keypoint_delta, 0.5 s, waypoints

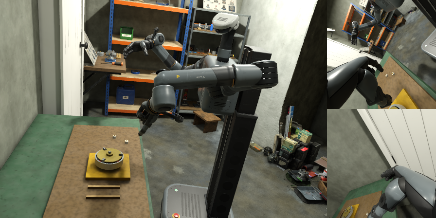R -116 296 1468, -2 38 -92, -100 5 4, 96, tips 17 -13 122, 29 106 124, 6 107 125, -18 107 121. L -23 469 932, -40 91 10, 2 12 -99, 46, tips 17 -4 123, 27 -89 124, 6 -44 75, -13 -40 67. Camera 648, 5 38 92, 99 -13 0

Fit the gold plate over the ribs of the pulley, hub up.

R499500500 L524495507486495508492492507t500500500i500500500m500500500r500500500
